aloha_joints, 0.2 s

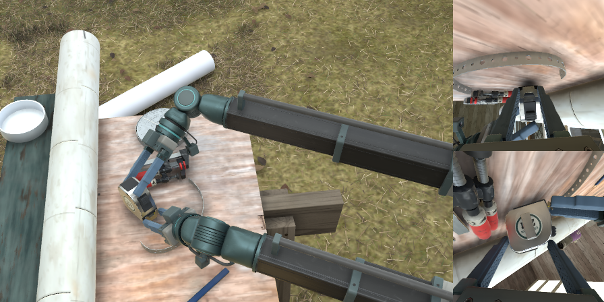R joints -2 214 237 62 -74 -44, 962 58 71, 25 86 -45, -68 49 55, 74. L joints 0 114 151 28 -43 -36, 890 97 33, 73 -32 -61, 40 92 0, 33. Torso joints 429. Camera 495 651 1070, 23 -59 -77, -93 -36 0
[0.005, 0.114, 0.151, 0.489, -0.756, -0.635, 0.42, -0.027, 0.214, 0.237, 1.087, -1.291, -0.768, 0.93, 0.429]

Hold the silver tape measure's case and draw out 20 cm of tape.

[0.026, 0.101, 0.137, 0.541, -0.745, -0.679, 0.00, -0.026, 0.218, 0.238, 1.073, -1.288, -0.758, 0.89, 0.429]
